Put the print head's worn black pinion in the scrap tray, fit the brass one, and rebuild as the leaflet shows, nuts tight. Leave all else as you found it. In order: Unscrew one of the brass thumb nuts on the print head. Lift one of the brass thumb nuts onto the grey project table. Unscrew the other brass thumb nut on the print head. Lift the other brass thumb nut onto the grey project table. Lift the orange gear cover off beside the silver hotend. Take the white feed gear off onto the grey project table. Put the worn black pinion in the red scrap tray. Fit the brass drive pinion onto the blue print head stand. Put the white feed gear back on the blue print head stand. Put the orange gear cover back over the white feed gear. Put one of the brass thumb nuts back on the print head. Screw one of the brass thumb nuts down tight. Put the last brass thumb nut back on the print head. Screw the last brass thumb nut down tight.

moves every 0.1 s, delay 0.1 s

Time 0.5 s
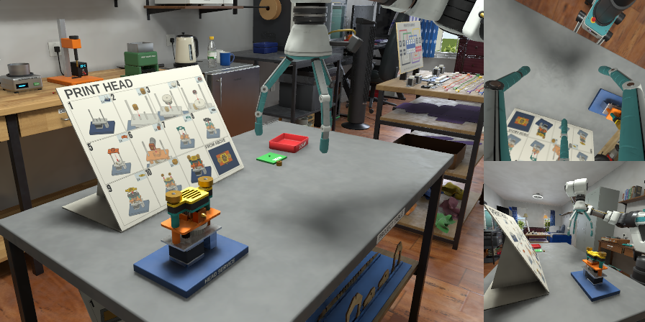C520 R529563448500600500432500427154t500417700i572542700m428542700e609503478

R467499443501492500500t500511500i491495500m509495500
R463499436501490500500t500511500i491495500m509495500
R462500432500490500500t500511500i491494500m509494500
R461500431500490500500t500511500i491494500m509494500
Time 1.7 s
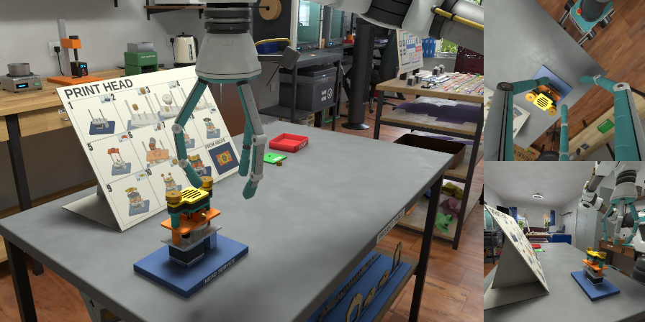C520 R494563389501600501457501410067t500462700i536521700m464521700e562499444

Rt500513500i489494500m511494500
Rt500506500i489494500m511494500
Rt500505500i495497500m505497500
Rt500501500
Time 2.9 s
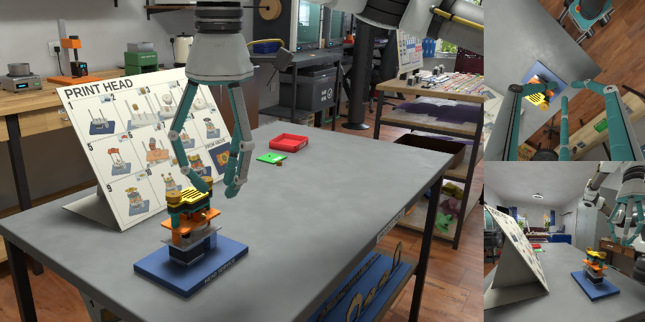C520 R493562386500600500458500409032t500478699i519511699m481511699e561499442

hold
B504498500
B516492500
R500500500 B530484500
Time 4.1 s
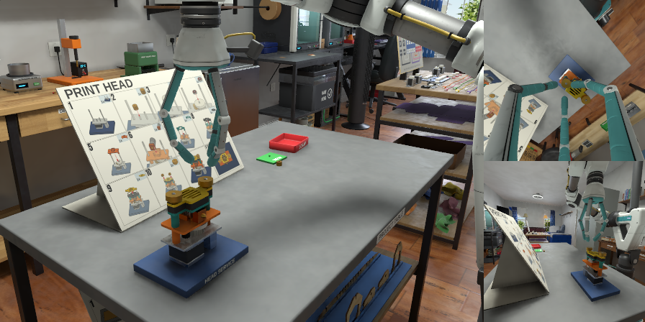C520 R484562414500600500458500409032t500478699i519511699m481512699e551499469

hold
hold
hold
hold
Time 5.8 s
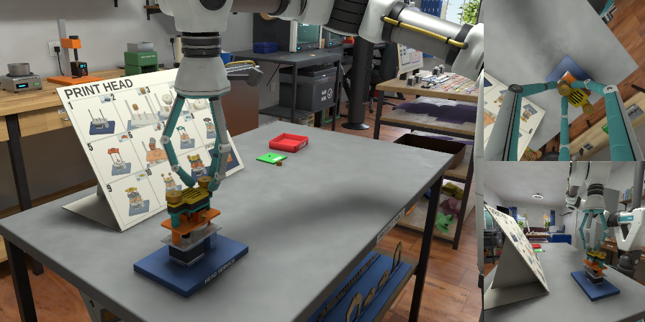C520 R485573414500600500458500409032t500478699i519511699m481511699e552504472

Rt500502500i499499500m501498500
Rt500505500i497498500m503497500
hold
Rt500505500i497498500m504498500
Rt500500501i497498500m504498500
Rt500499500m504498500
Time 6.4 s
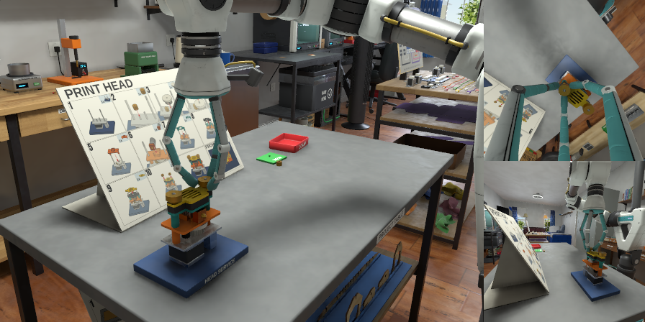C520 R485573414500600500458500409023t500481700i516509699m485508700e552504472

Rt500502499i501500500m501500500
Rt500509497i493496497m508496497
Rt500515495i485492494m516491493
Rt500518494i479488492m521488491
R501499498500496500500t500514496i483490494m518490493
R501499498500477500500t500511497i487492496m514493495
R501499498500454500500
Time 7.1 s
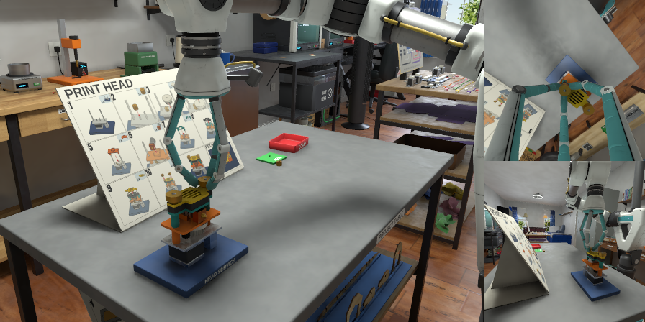C520 R485573414500600500464500407019t500484699i514509699m486507699e552504473

R501499498500437500500m515494495
R501499498500430500500i488490495m516494495
R501499498500428500500t500513496i486489494m518493493
R501499498501428500500t500514495i484488493m521492492
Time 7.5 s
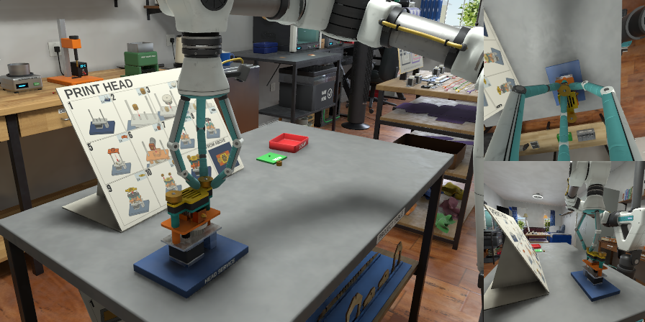C520 R485573414500600500539500408019t500484699i514509699m485507699e551507473

R501499498501428500500t500516494i482487492m523491491
R501499498501428500500
R501499498500428499500
R501499499500428499500t500516495m522492492
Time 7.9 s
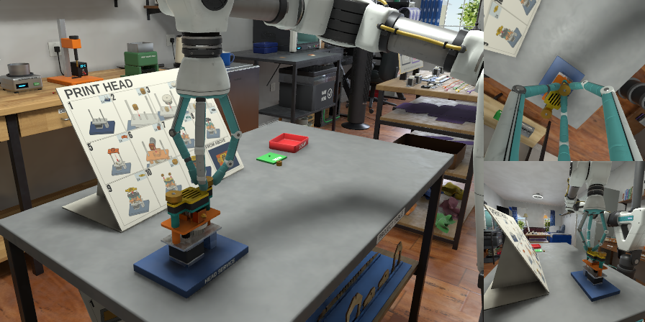C520 R485573414500600500594500467019t500484699i514509699m486507699e550510473

R501499499500427500500
R501499499500427500500
R501499500501427500500
R501499500501428500500
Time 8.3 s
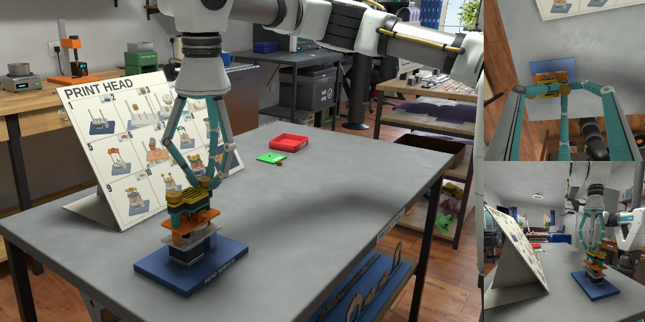C520 R485573414500600500587500549019t500484699i514508699m487507699e550513473

R501499500500428500500
R500499500500428500500
R500499500500428500500
R500499500500428500500
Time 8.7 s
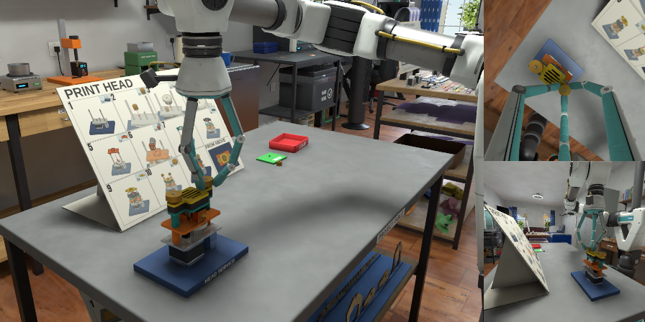C520 R485573414500600500522500598019t500484699i514508699m487507699e549515474

R499499500500428500500
R499499499500428500500
R499499499500427500500
R499499499500427500500
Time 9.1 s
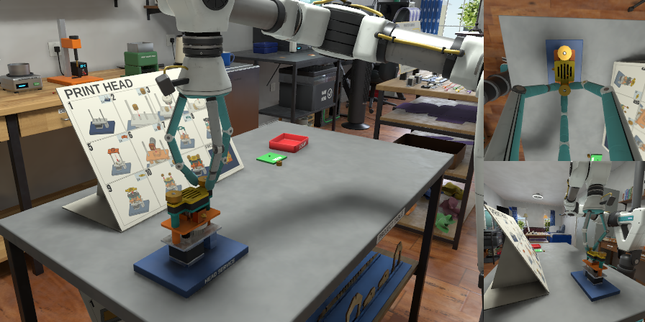C520 R485573414500600500442500581019t500485699i514508699m487507699e549517474

R499499499500427500500
R499499498500428500500t500515495i480488492
R499499498501428500500
R499499498501432500500
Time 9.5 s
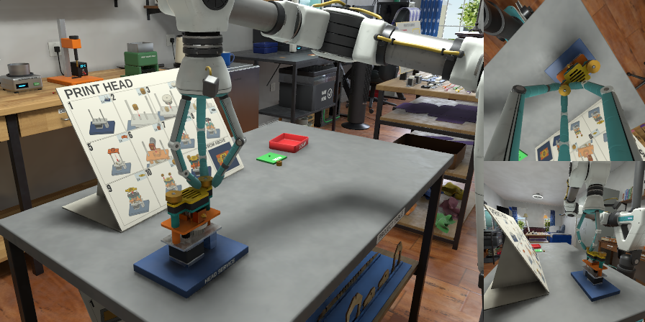C520 R485573415500600500401500511019t500484699i514509699m487507699e549518474

R500499498501451500500
R500499498500473499500
Rt500513496i484490493m519494493
Rt500510497i487492495m516496495
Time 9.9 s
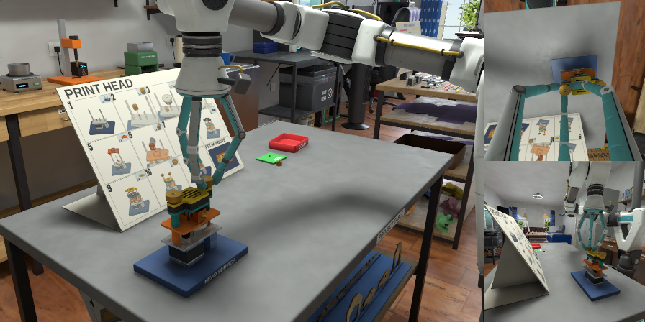C520 R485573415500600500405500468019t500484699i514509699m487508699e549518473

Ri486491495
Rt500511497i485491494m517495494
R500499498500501500500t500505498i492495497m509497497
R500499498500502500500t500500499i500500501m500499500
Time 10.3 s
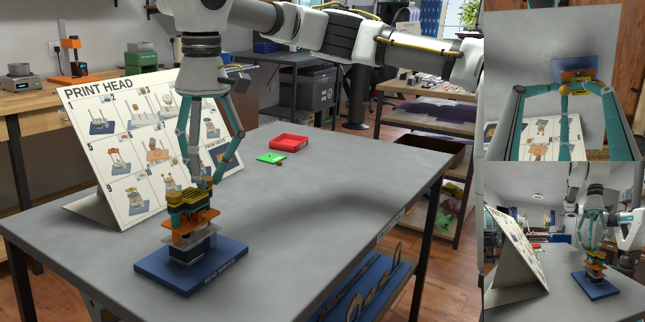C520 R485573415500600500405500468020t500484699i515509699m487508699e548518473

R500499498500515500500t500499500i501500500m499500500
R500499498500537500500t500499500i501501500m499501500
R500499498501558500500t500498500i502501499m499501499e503485500
R500499498501570500500t500498500i502502500m498501500
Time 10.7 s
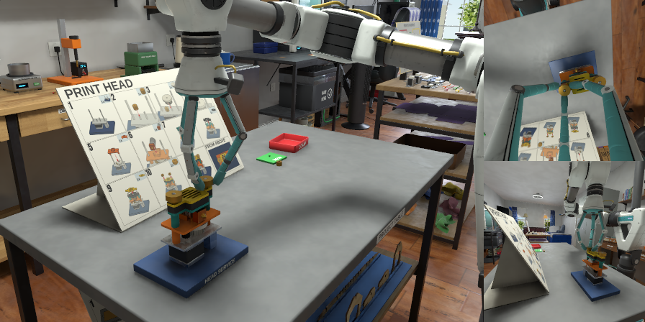C520 R485573414500600500400500501024t500481699i517510699m485509699e549517473

R500499498501574501500t500498500i502502500m498501500
R500499499500575501500t500498500i501501500m497502500
R500499499500575501500m498501500
R501499499500575500500e503492501
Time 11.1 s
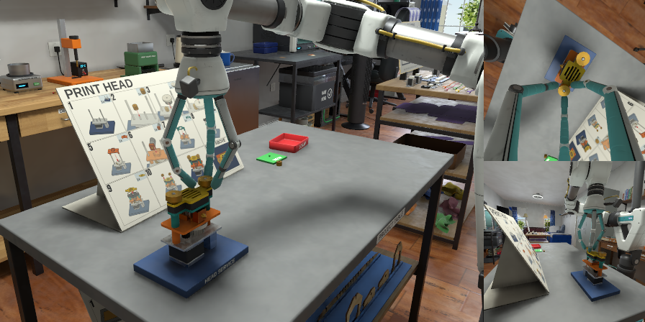C520 R485572415500600501436500577030t500479699i518511699m482511699e550513473

R501499498500575500500t500499500i501500500m499500500
R500499498500575501500t500499501
R500500499500575501500i501500501
R500500499500575501500
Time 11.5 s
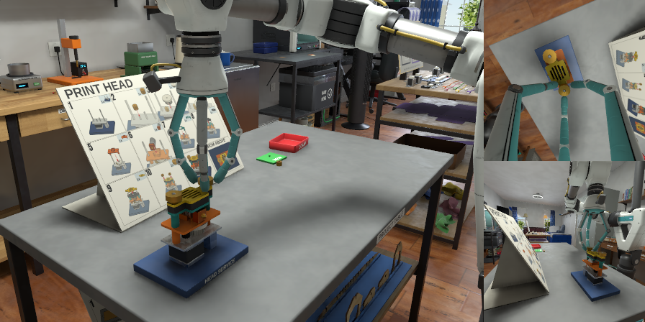C520 R485572414500600500518500598031t500478700i519511699m481511699e550510473

R500499499500575500500
R500499498500575500500
R500499498500575500500
R500500498500575500500
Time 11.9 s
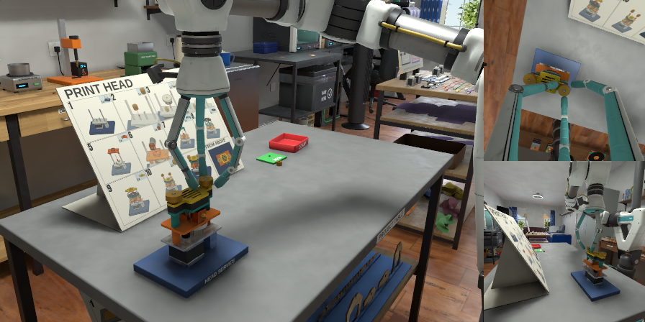C520 R485573414500600500587500549032t500478700i520511700m481511699e551507473

R501499498500575500500e504488499
R501499499500575500500
R500499499501575500500
R500499499501575500500
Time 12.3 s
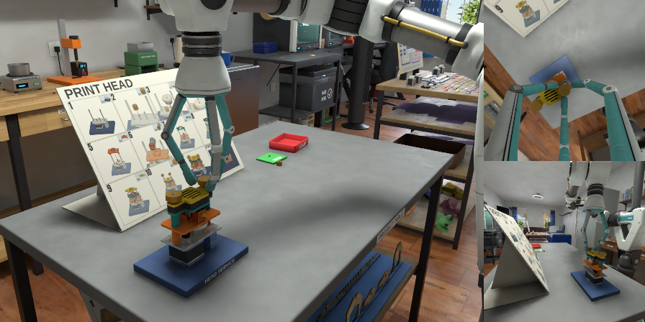C520 R485572414500600500597500475032t500478700i520511700m481511699e552504473

R499499498500575500500
R500499498500575501500
R501499498500575501500
R500499499500575500500
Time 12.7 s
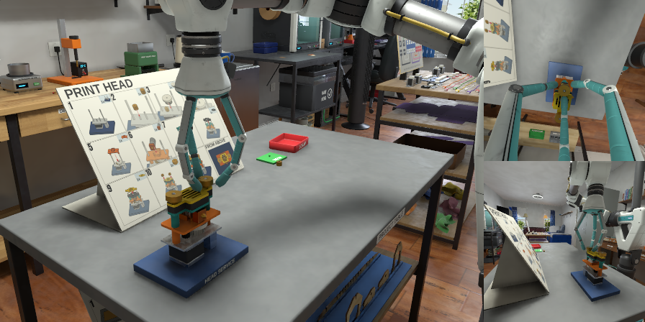C520 R485572414500600500533500406032t500478700i520511700m481511699e553498471

R500499499500562500500
R500499499500539500500
hold
hold
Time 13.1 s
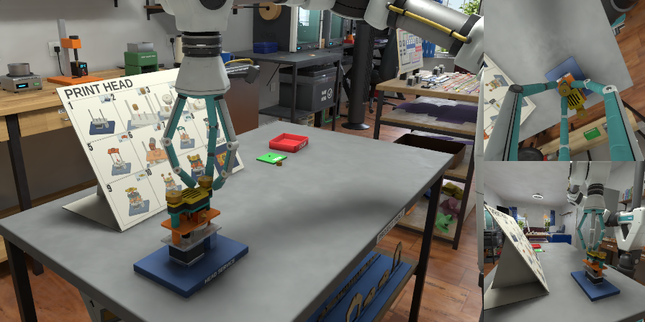C520 R485572414500600500479500402032t500478700i520511700m481511699e554495470

hold
R500500498
Rt500503500i497498500m502499501
Rt500506500i495497500m504498501
Ri495497500m504498500
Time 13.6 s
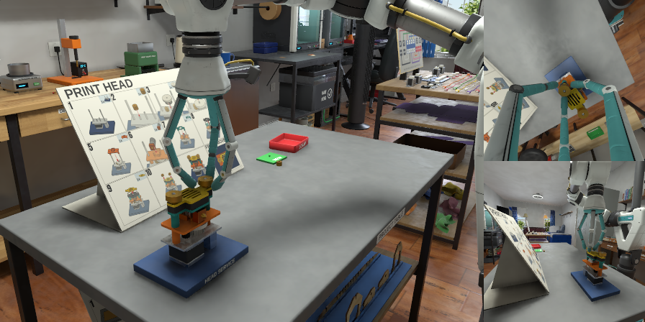C520 R485573414500600500478500402026t500481700i517510700m482510700e554495470

Rt500506500i495497500m505497500
Rt500501500i499500500m505497500
Rt500504498i495497498m505497498
Rt500511496i487492495m512493495
Rt500513495i484490493m515491493
R500499499500496500500
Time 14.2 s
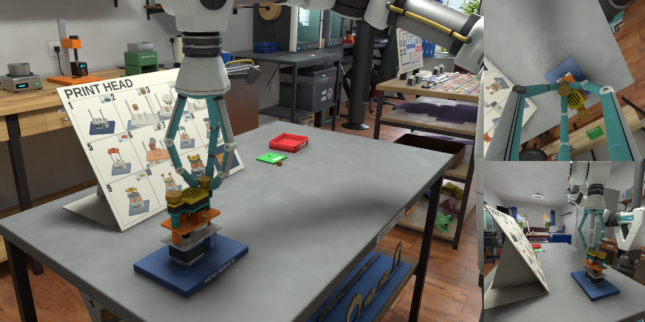C520 R485573414500600500478500402020t500484699i514509700m486509700e554495470

R500498499500476500500
R500498499500452500500
R500498499500435500500
R500499499500427500500e496512502
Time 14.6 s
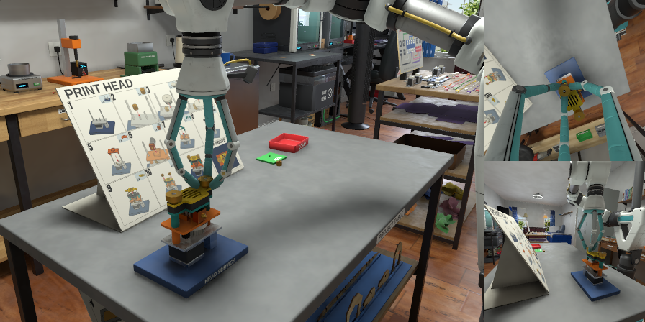C520 R485573414500600500511500401019t500484699i514509699m486508699e553498471

R499498499500425500500t500512496i485489494m515491494
R499498499501425500500t500514496i483487493m517490493
R499498498501425500500t500516495i481486492m520488492
R499498498500425500500i480485491m520488491
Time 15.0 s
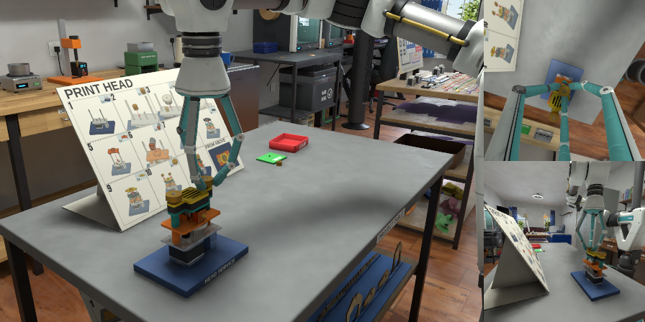C520 R485573414500600500583500444019t500485699i514509699m486509699e552502472

R500498498500425500500m520487491
R500498498500425500500
R500498498500424500500
R499499498500424500500
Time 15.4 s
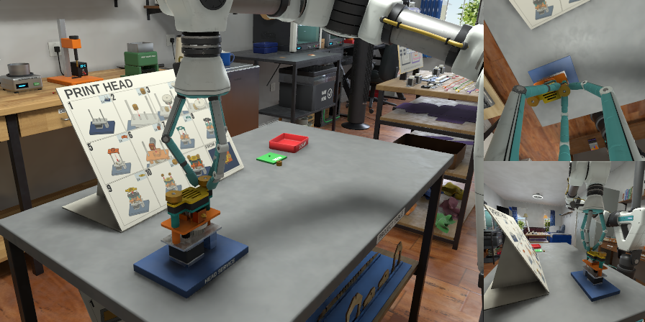C520 R485573414500600500596500527019t500485699i513509699m486509699e551506473

R500498498500424500500
R500498498500425500500
R500498498500425500500
R500498498500425500500i481484491
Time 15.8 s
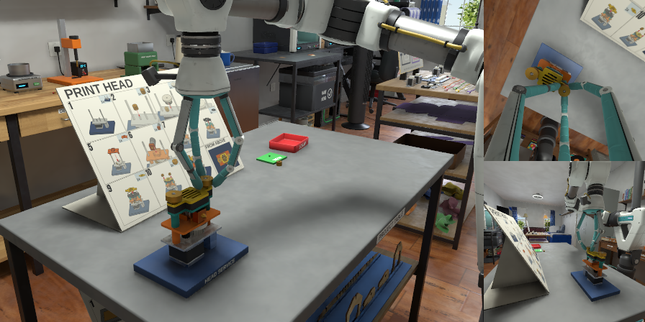C520 R485573414500600500540500592019t500485699i513509699m486508699e550510473

R500499498500425500500
R500498497500425500500
R500498498500424500500
R501498498500424500500
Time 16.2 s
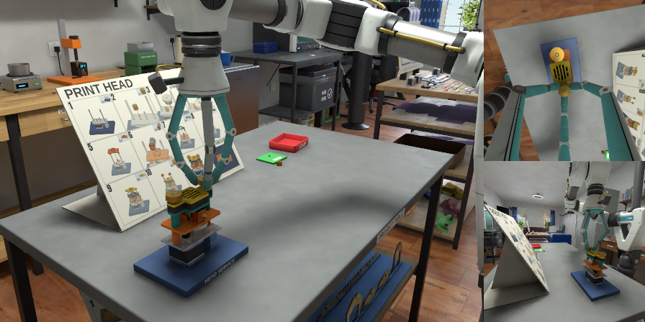C520 R485573414500600500456500590019t500484699i513508699m486508699e550513473

R501498498500424500500
R501499498500425500500
R501498498501425500500
R501498498501429500500
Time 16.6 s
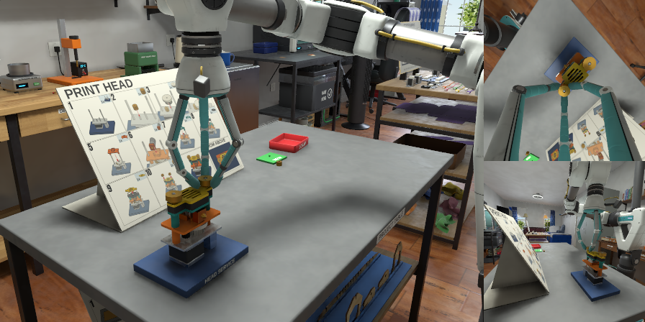C520 R485573414500600500403500523019t500484699i513508699m486508699e549515473

R500498498500449500500
R500499499500472499500i482484491
Rt500511496i489487494m514491494
hold
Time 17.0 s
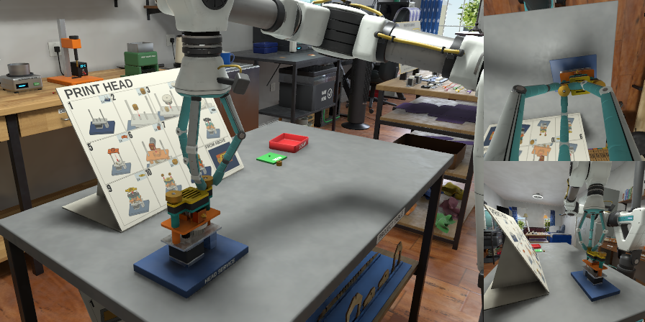C520 R485572414500600500405500468019t500484699i514508699m486508699e549516473

hold
Rt500513496i487489494m513492495
R501498498
Rt500509497i490492496m510493496
R501498498500501500500t500503499i497497499m503498499
R501499498500506500500t500499500i501500500m499500500
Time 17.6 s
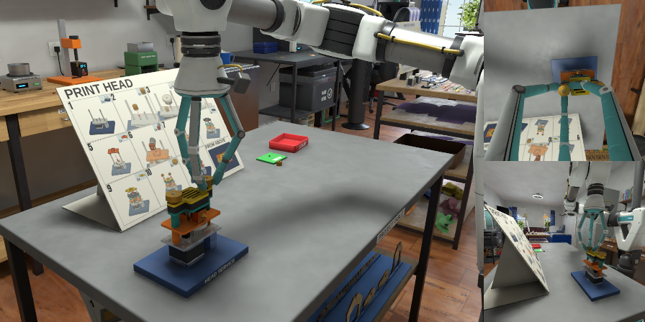C520 R485572414501600500405501468020t500483699i514508699m486509699e549516473

R501499498500526500500t500499500m499500500
R501499499500549500500t500498500i502500500m499500500
R500499499501566500500t500498500i502501500m499500500
R500499499501572501500t500497500i503502500m498500500e502491500
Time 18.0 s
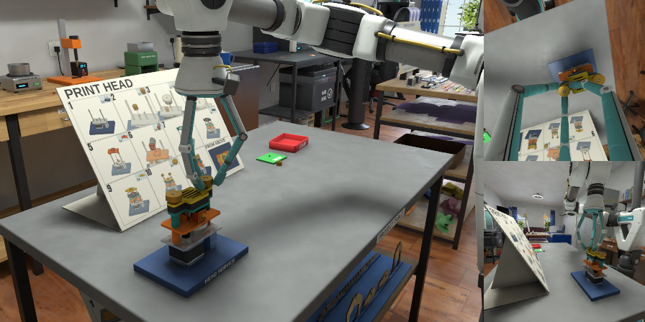C520 R485572414501600500401501512025t500481699i517508700m484510700e549515473

R500499498501574501500i503502500
R500499498500575501500i502502500m498501500
R500499499500575500500t500499500
R500499499500575500500i500501500
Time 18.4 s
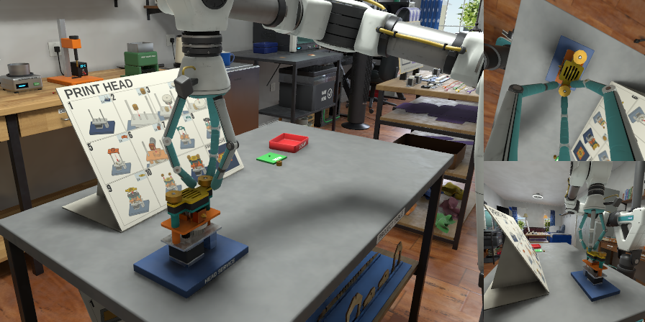C520 R485572414500600500445500583030t500478699i519510700m481511700e550512473

R500499499500575500500
R500499498500575501500m499500500
R500499499500575501500
R500499498500575501500
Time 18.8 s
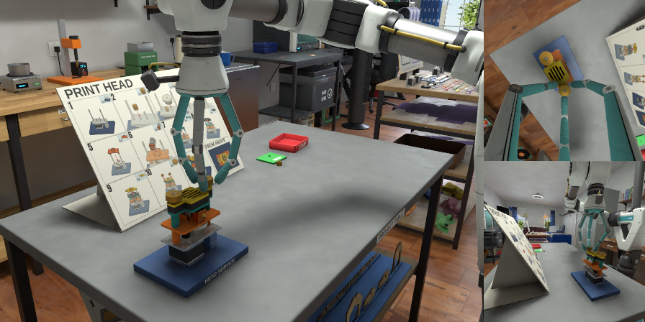C520 R485572414500600500528500596031t500478699i519511700m481511700e550510473

R500500498500575500500
R500500498500575500500e502488498
R500499499500575500500
R500499499501575500500
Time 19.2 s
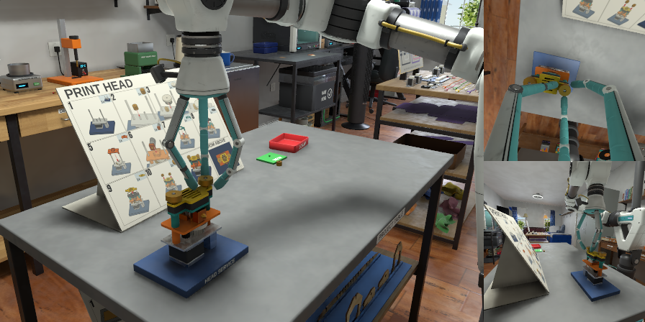C520 R485572414500600500592500540031t500478699i519511700m480511700e551506473

R500499499500575500500
R500499499500575500500
R500499499500575500500
R500499499500575500500
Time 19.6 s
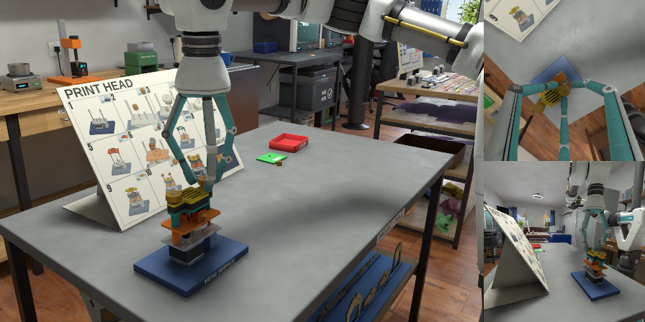C520 R485572414500600500589500455031t500478699i519511700m480511700e552502472

R500499498500575500500
R500499498501575500500
R500499498500575500500
R500500498500571500500
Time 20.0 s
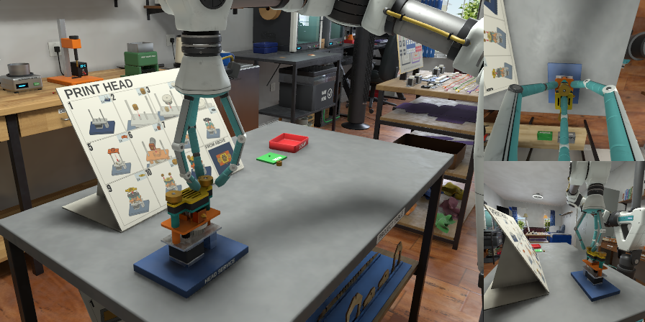C520 R485572414500600500523500403031t500478699i519511700m480511700e553498471

R500499499500551500500
hold
hold
hold
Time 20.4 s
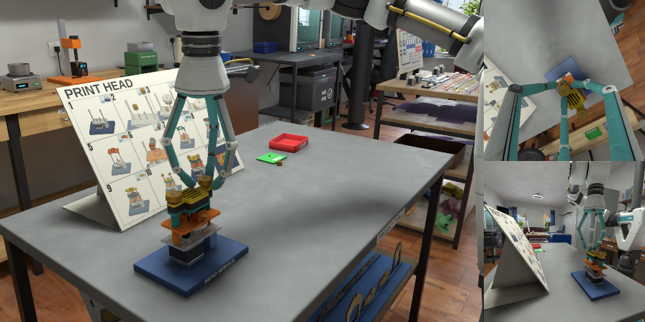C520 R485572414500600500479500402031t500478699i519511700m480511700e554495470

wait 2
Rt500504500i495498500m505498500
hold
Rt500504500i495497500m505497500
Rt500504500i499499500m505497500
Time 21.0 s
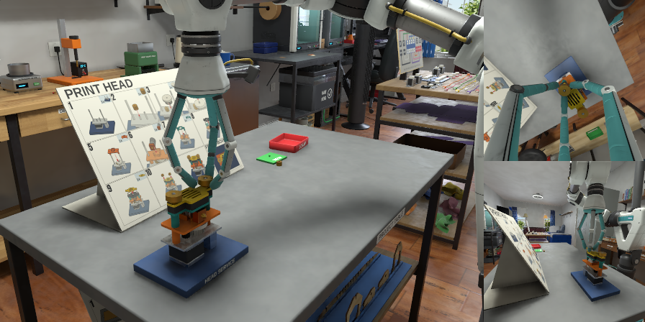C520 R485572414500600500479500402024t500481699i516509700m485509700e554496470

Rt500501500
Rt500504498i493496497m506496497
Rt500508497i486492495m512493495
Rt500511496i483490493m515491493
R500499498500487500500i484491494
R500499498500464500500
R500499498500443500500t500511497m515492494
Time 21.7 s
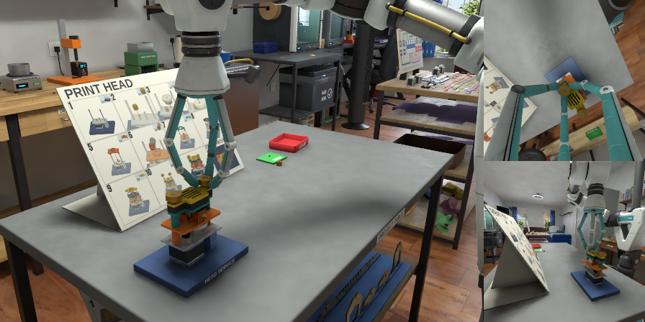C520 R485572414500600500486500401020t500483698i514508699m486507699e554496470

R500499498500431500500m516492494
R499499498500426500500
R499499498500425500500t500512496i482491493m518491493
R499499498500424500500t500514495i480489492m520489492
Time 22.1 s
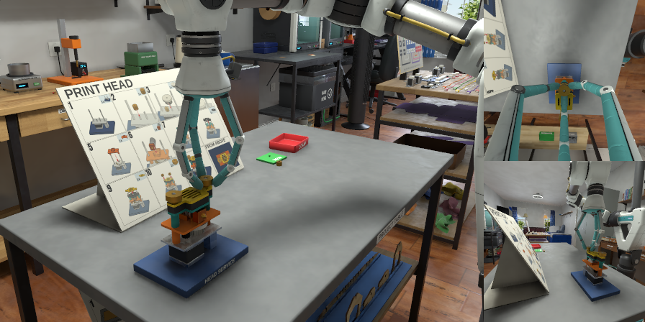C520 R485572414500600500560500420019t500483699i514508699m486508699e552501472

R500499498500425500500t500515495i479489491m521488491
R500499498500425500500
R500499498500425500500
R500499498500424500500e499508502
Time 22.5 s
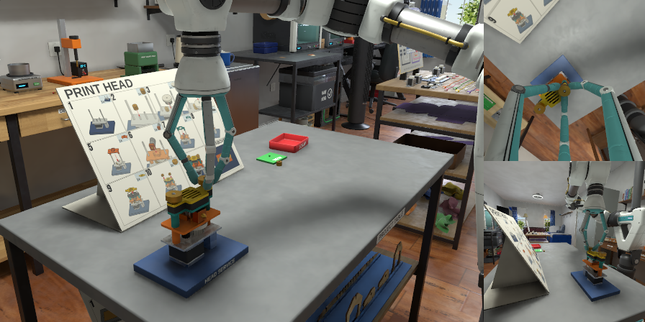C520 R485572414500600500600500495019t500484698i514508699m486508699e551506473

R500499498500424500500
R500498497500424500500
R500498497500425500500
R500499498500425500500
